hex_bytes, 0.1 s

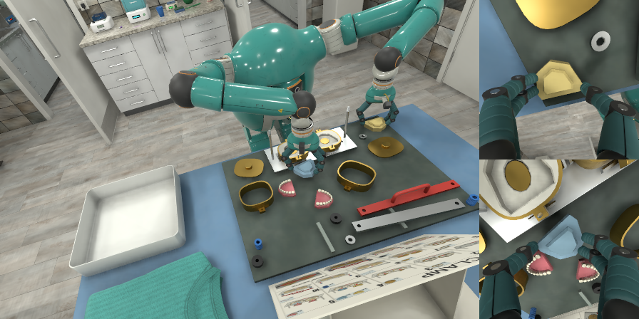R 94 630 568, 2 100 -1, 97 -2 -25, 63, tips 0 -41 145, 12 42 146, -12 37 146. L 386 652 774, 2 100 0, -99 2 13, 64, tips 0 41 145, 12 -40 146, -12 -40 147. Base. Camera 686, -13 70 71, 98 18 0

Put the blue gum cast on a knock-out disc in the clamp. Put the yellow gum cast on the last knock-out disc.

8257F36F18127F96FE9E08008008008008008008008008008008008008008008009CC800800800800800800800800800800800800
